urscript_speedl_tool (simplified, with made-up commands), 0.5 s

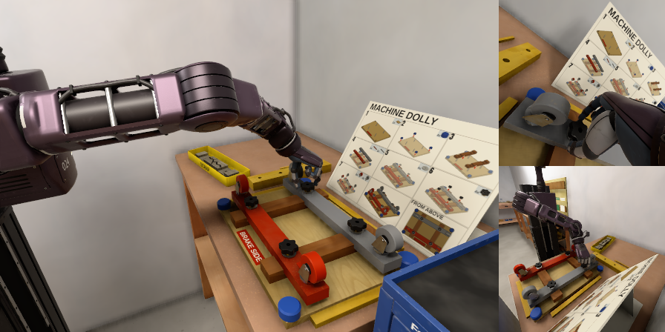R 129 359 672, 0 100 0, 99 0 13, 24, tips 10 14 104, 14 62 105, 6 38 53, -9 36 47, -18 35 42. Base. Camera 435, -3 41 91, 100 7 0

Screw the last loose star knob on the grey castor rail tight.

speedl(in_tool([-0.006, -0.022, -0.130, 0.00, 0.00, 0.00]), a=5)
rq_move(121)
set_thumb([0.001, -0.019, 0.000])
set_index([-0.002, 0.025, 0.000])
set_middle([0.000, -0.003, 0.016])
set_ring([0.000, -0.003, 0.009])
set_little([0.001, -0.005, 0.010])
set_base([0.000, 0.000, 0.000])
